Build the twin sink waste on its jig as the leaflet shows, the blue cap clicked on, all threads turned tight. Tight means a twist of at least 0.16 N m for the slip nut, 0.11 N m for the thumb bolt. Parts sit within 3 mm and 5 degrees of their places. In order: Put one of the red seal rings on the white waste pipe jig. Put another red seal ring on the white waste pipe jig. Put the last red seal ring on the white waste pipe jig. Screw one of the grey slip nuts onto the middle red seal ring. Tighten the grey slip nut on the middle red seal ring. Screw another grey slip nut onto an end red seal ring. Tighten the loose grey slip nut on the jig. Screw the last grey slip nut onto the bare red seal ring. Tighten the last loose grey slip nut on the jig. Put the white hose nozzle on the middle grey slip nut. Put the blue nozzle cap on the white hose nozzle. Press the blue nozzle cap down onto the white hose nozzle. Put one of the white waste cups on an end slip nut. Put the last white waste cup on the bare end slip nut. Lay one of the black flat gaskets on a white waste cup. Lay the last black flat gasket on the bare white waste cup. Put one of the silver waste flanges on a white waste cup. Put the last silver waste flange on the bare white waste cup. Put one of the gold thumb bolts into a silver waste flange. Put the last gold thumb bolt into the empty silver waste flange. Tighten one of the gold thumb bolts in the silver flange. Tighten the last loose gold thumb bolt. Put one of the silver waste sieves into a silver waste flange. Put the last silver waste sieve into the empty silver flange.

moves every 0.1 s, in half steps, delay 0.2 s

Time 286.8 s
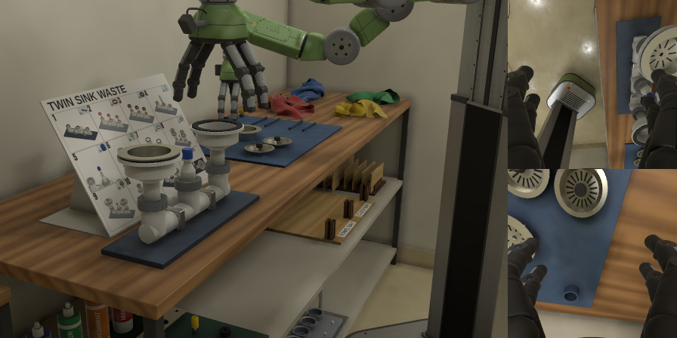C518 R488592671501600499472500404118t518433647i518567647m482567647r482433647e562541654 L487546490500600500418500557126t518574647i518426647m482426647r482574647e556499521

R514532596502526499500
R514532596502524499500
R514532594503520501500
R513528586503516501500
R510520564
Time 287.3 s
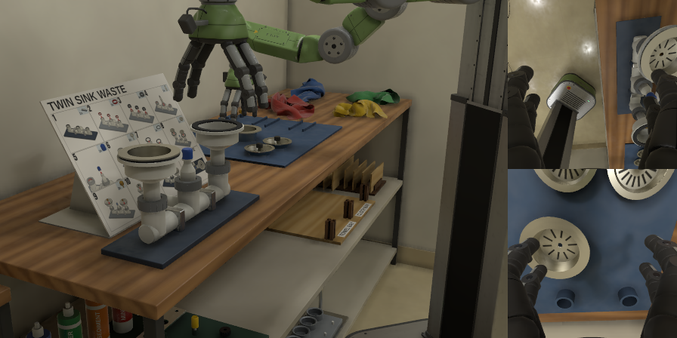C518 R491601698500600499451500413118t518433647i518567647m482567647r482433647e560541664 L487546490500600500418500557126t518574647i518426647m482426647r482574647e556499521

R509512539
R506504517
hold
R502496499
hold
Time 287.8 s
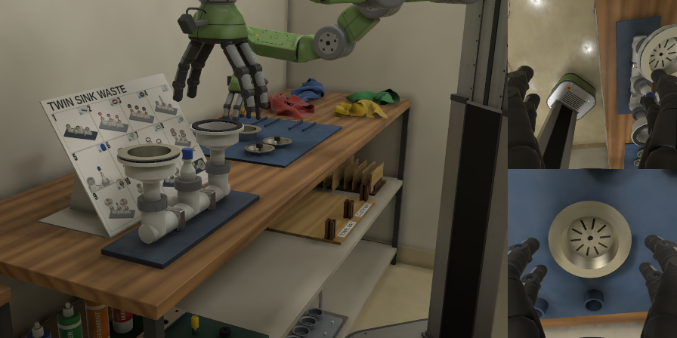C518 R493605708500600500448500415118t518433647i518567647m482567647r482433647e559540668 L487546490500600500418500557126t518574647i518426647m482426647r482574647e556499521

hold
hold
R501498497
hold
R501498497
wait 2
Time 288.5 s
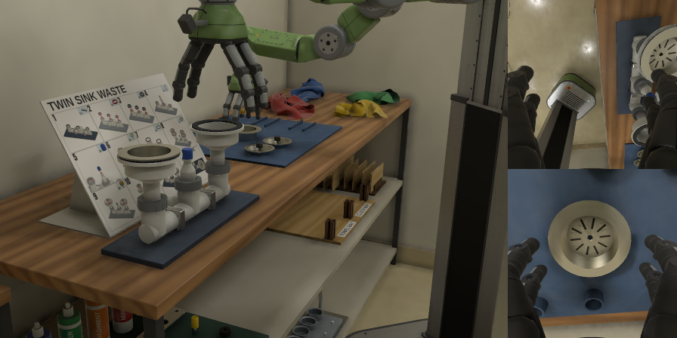C518 R493605708500600500448500414118t518433647i518567647m482567647r482433647e559540668 L487546490500600500418500557126t518574647i518426647m482426647r482574647e556499521

hold
R507512502500502500500
R511528503t500502500i500498500m500499500r500502500
R511534501t500508500i500493500m500493500r500508500
R506532500t500511500i500490500m500490500r500510500
R504518499t500503500i500499500m500499500r500501500
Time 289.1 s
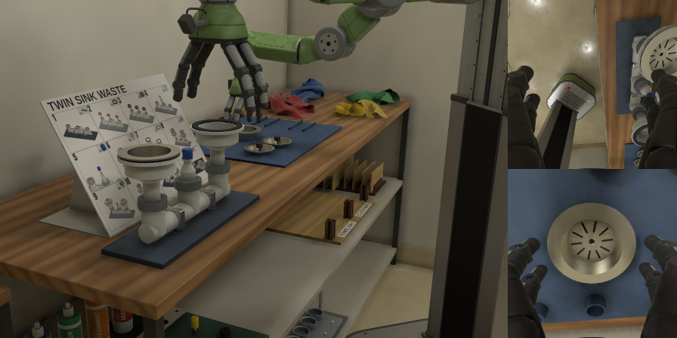C518 R494610708501600500447500415112t518436647i518564647m482565647r482436647e560540668 L487546490500600500418500557126t518574647i518426647m482426647r482574647e556499521

Rt500501501i500495501m500496501r500504501
Rt500505501i500489502m500489502r500510502
Rt500508501i500487502m500487502r500513502
Rt500508501i500489501r500512501
Rm500489501r500512501
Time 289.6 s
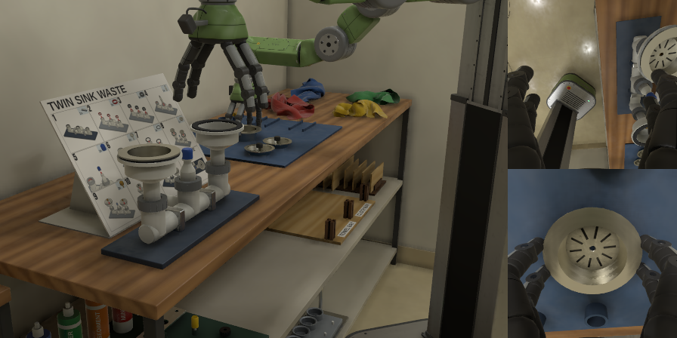C518 R494612708500600500447500415102t519441647i518558648m482560648r482441648e560541668 L487546490500600500418500557126t518574647i518426647m482426647r482574647e556499521

hold
hold
R501484491
R500468479500498500500
R498458448500492500500
R496452417498486501500
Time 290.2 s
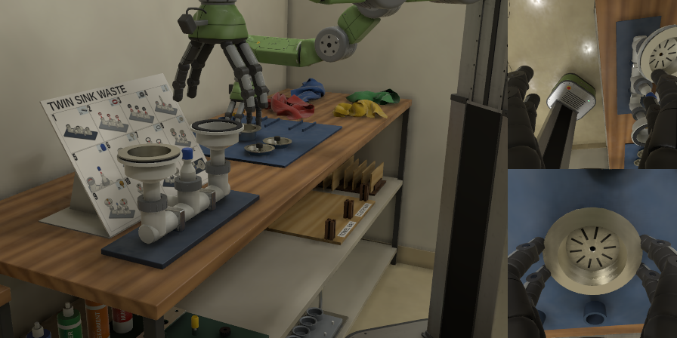C518 R494609706500600500448500415101t519441647i518558648m482560647r482441647e560541667 L487546490500600500418500557126t518574647i518426647m482426647r482574647e556499521

R495450401500480500500
R495448399500476500500
R494450397498474501500
R493454395498472501500
R493456395499472498500
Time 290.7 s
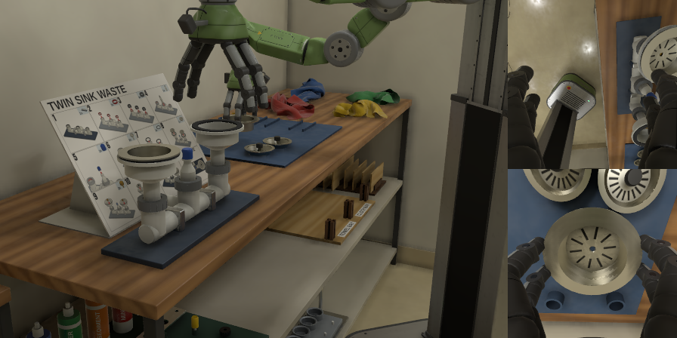C518 R492596681500600500465500406101t519441647i518558648m482560647r482441647e565543656 L487546490500600500418500557126t518574647i518426647m482426647r482574647e556499521

R493456395499472498500
R493454395497472499500
R496456396497472499500
R494454397498472501500
R493456395498474501500
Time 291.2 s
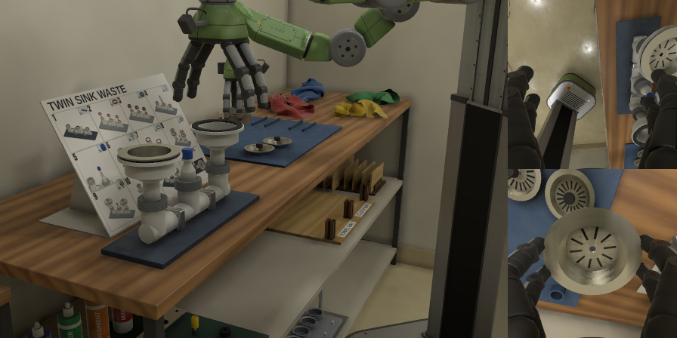C518 R489585653500600500490500400101t519441647i518558648m482560647r482441647e564541648 L487546490500600500418500557126t518574647i518426647m482426647r482574647e556499521

R494456397500474500500
R494456397500472500500
R494456397497472499500
R494456397497474499500
R494454399498474501500
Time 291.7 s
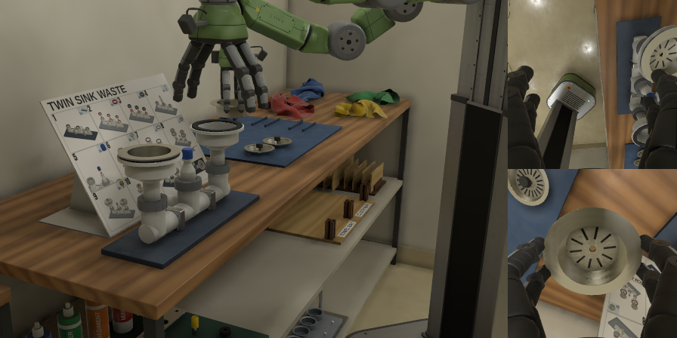C518 R487573624500600500516500401101t519441647i518558648m482560647r482442647e559534638 L487546490500600500418500557126t518574647i518426647m482426647r482574647e556499521

R494456397498472501500
R494458397498472501500
R493462395498472501500
R495470394500472500500
R495480392500474500500
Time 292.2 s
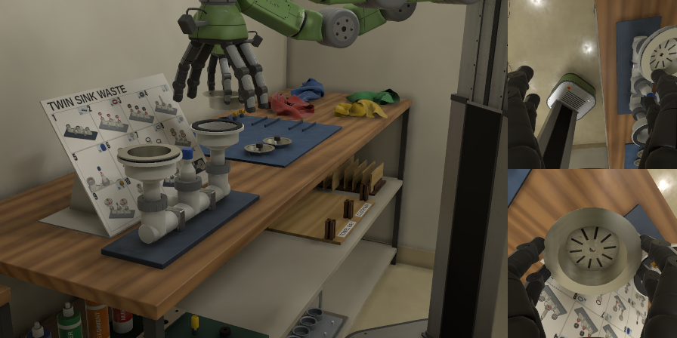C518 R484563596500600500541500409101t519441647i518558648m482560647r482442647e551525625 L487546490500600500418500557126t518574647i518426647m482426647r482574647e556499521

R495494392498478501500
R495504401498484501500
R497508425
R498506454497498503500
R500502481
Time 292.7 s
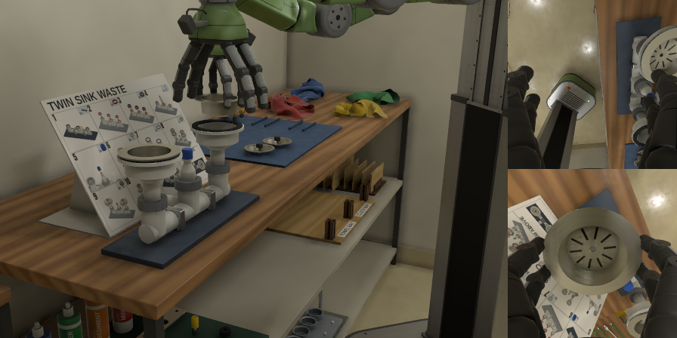C518 R482562569501600501556500417101t519441647i518558648m482559647r482442647e544519610 L487546490500600500418500557126t518574647i518426647m482426647r482574647e557499521

hold
R502498506
hold
Re498472501
Re498472501
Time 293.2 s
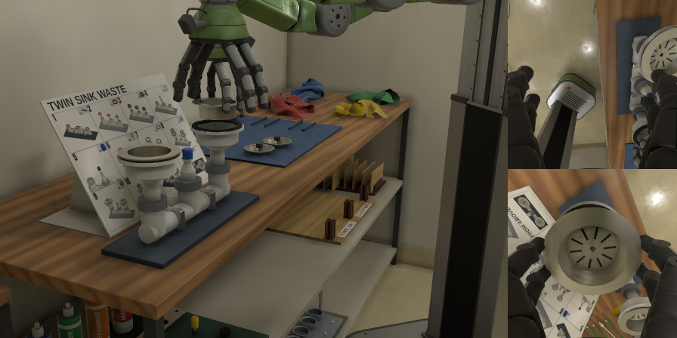C518 R482562566500600500556500417101t519441647i518558648m482559647r482442647e544519609 L487546490500600500418500557126t518574647i518426647m482426647r482574647e557499521

R501498504
R502498506
hold
hold
hold
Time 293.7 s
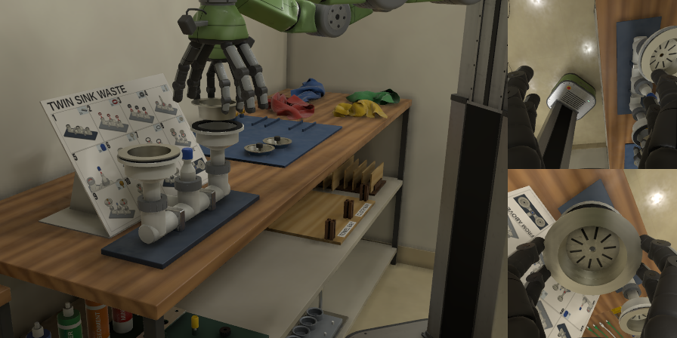C518 R482562566500600500556500417101t519441647i518558648m482559647r482442647e544519609 L487546490500600500418500557126t518574647i518426647m482426647r482574647e557499521

R501510504503500497500
R501524502505500496500
R501536502
R501542504
R503534503
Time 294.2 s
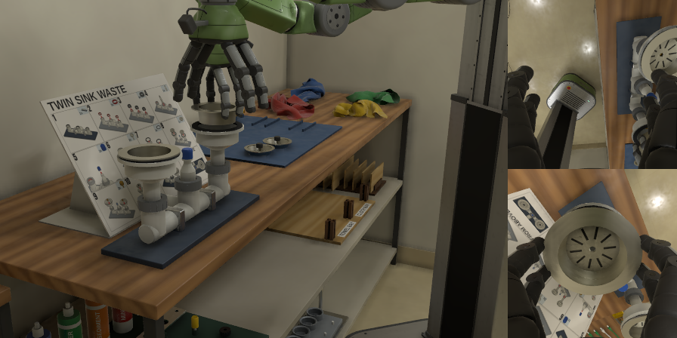C518 R482567566502600502556501417101t519441647i518558648m482559647r482442647e543519609 L487546490500600500418500557126t518574647i518426647m482426647r482574647e557499521

R503522503t499505500i501493501m501492501r501509501
R503510503t500502500i500497500m500497500r500503500
Rt500499500i500501500m500501500r500499500
Rt500498500i500501500r500499500
Rt500498500i500502500m500501500r500498500
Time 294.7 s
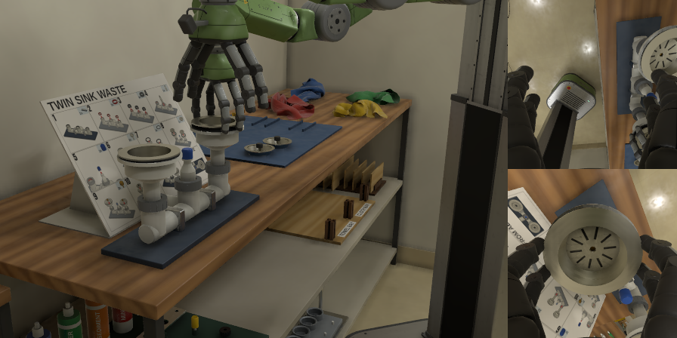C518 R482573566501600502556501417103t519440647i518559647m482561647r482441647e544521609 L487546490500600500418500557126t518574647i518426647m482426647r482574647e557499521

Rt500498500i500502500m500502500r500498500
Rt500495500i500505500m500505500r500495500
Rt500495500i500506500m500507500r500494500
Ri500504500m500504500r500496500
Rm500500499
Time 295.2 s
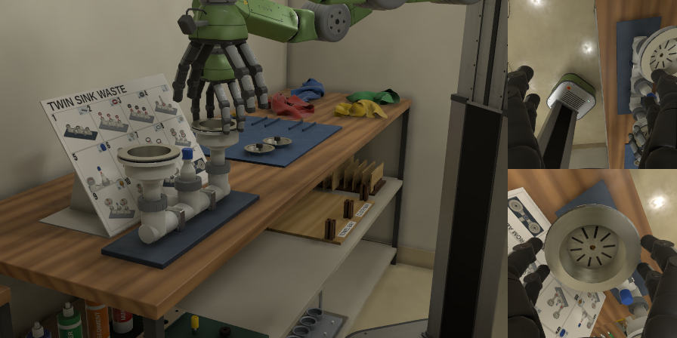C518 R481573566501600502556501417115t519434647i518565647m482567647r482435647e544522609 L487546490500600500418500557126t518574647i518426647m482426647r482574647e557499521

Rm500498500
Rm500499500
Ri500500499
hold
hold
Ri500501500
Rt500498500i500503500m500502500r500498500
Rt500496500i500505500m500505500r500495500
Rt500494500i500506500m500506500r500494500
Rm500505500
Rm500502500
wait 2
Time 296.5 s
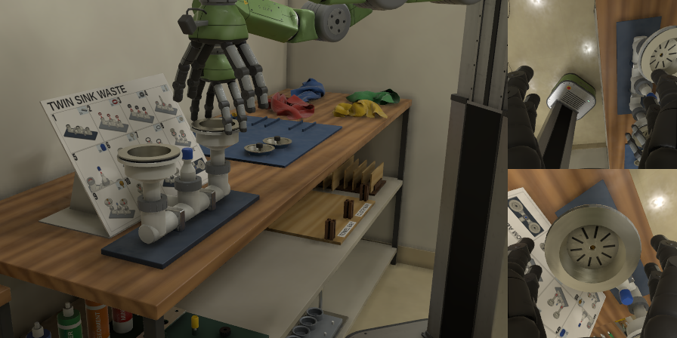C518 R481573566501600502556501417126t519426647i518574646m482574647r482426647e544522609 L487546490500600500418500557126t518574647i518426647m482426647r482574647e557499521

hold
R502484508
R502470520497500499500t500503500i500497500m500497500r500502500
R505466553497506499500t500508499i500491500m500491500r500508499
R506470589498512501500t500511499i500488500m500488500r500511499
R505476608497518505500t500510500i500488500m500489500r500511500
R505482614497524505500t500508500i500488500m500489500r500511500
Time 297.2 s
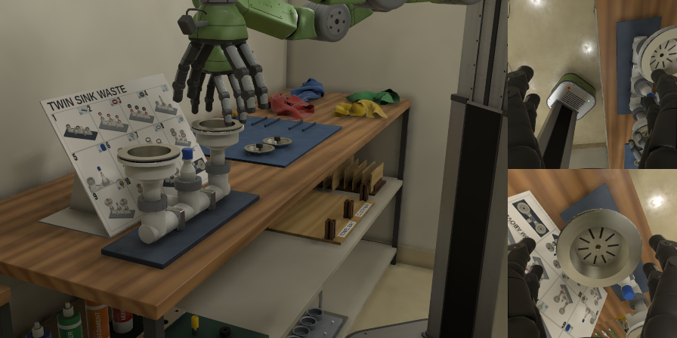C518 R482568574502600501554500416119t519432647i518567647m482567647r482432647e546524615 L487546489500600500418500557126t518574647i518426647m482426647r482574647e557499521

R507492613497528505500t500506500i500488500m500489500r500512500
R505498606497528505500t500505500i500488500m500489500r500511500e528516554 Le496500499
R505502580499522504500t500506500i500488500m500489500r500512500
R505502553501514502500t500507500i500488500m500489500r500512500
R502502527t500508500i500488500m500489500r500512500
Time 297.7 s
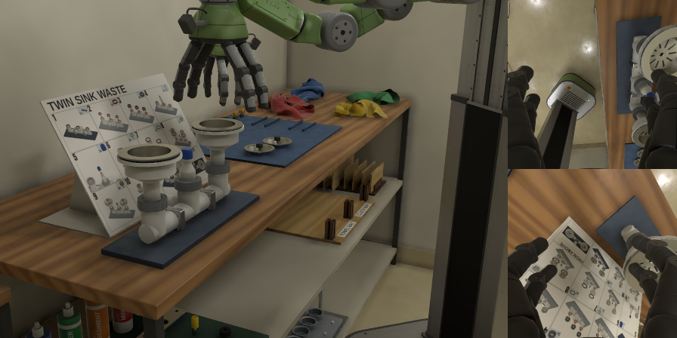C518 R483565602496600497534499406089t519444647i518549647m482550647r482450647e554530630 L487545490500600500417500557126t518574647i518426647m482426647r482574647e556499520

R501500508t500509500i500488500m500488500r500512500
Rt500509500i500488500m500488500r500512500
Rt500509500i500488500m500488500r500512500
Rt500510500i500495500m500488500r500511500
Rt500512500i500495500m500494500r500505500
